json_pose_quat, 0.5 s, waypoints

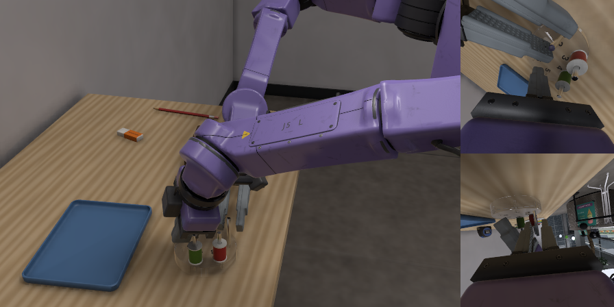R 483 -175 57, 48 72 -50, -83 55 0, 20. L 556 -201 37, 11 -43 -90, 24 89 -39, 0. Camera 754 388 547, -37 -78 -51, -90 43 0
{"right": {"position": [0.483, -0.175, 0.057], "rotation": [0.441, -0.410, 0.763, 0.235], "gripper": 0.020}, "left": {"position": [0.556, -0.201, 0.037], "rotation": [0.081, 0.109, 0.968, -0.211], "gripper": 0.000}}

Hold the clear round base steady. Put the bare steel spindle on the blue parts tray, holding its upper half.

{"right": {"position": [0.484, -0.175, 0.057], "rotation": [0.441, -0.409, 0.763, 0.236], "gripper": 0.000}, "left": {"position": [0.556, -0.201, 0.033], "rotation": [0.080, 0.109, 0.968, -0.210]}}
